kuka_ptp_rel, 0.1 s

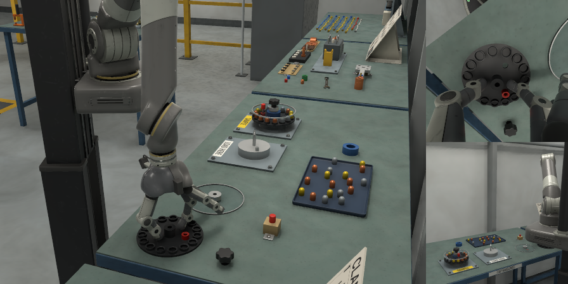R joints 56 40 -13 126 30 22 -140, 228 -374 30, 4 3 -100, 82 57 5, 42, tips 0 -34 176, 30 124 157, 0 31 178, -30 124 157. Torso joints 873. Base. Camera 316 -1314 666, 1 91 -41, 100 -2 0

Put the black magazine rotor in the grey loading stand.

GRIP(37.6)
SET_thumb({thumb_x 0.0, thumb_y 4.7, thumb_z -0.1})
SET_middle({middle_x 0.0, middle_y -3.7, middle_z -0.1})
